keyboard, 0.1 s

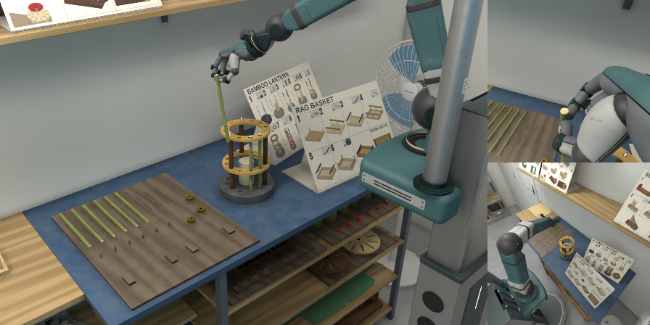R -82 491 1357, -47 83 -30, -56 -2 83, 0, tips 18 36 106, 19 56 108, 6 45 62. Base. Camera 1764, -1 48 88, 100 2 0

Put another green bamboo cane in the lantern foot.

> d9 r5 w7 k1 e1 j1
